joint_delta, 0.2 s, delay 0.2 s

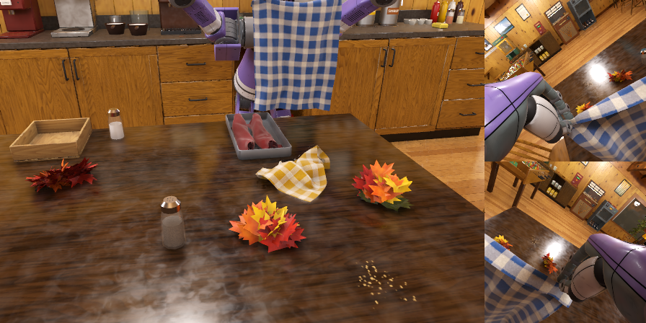R joints 162 35 -75 94 82 -100 57, 528 -110 1213, 17 0 -99, 99 0 17, 0, tips 15 48 121, 21 56 125, 4 51 123, -13 50 122. L joints 161 35 -74 94 82 -101 58, 528 110 1212, 17 -1 -99, -99 -1 -17, 0, tips 15 -44 122, 21 -56 125, 5 -55 123, -13 -54 122. Torso joints 290. Base. Camera 1673 -277 1258, -89 9 -44, 10 100 0

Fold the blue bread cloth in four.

R500501500500500500500500t502509496i499488495m500499499r500500500 L500499500499500500500500t502487494i499509497m500503499r500500500 B497435517
